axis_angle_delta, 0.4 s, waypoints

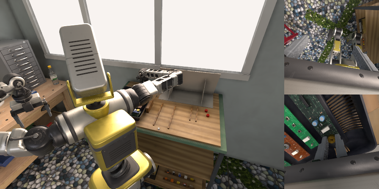R 364 -485 55, 0 0 -100, 22 -97 0, 18. L 290 230 278, 0 0 -100, 0 -100 0, 110. Base. Camera -480 136 768, 68 -48 -56, -60 -80 -5

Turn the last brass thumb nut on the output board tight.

right position: 0.0 0.0 0.1; rotation: 0.00 0.00 -1.00 51.0; gripper: 1.3
left rotation: 0.56 -0.77 -0.31 0.1
base: 0.0 0.0 0.0
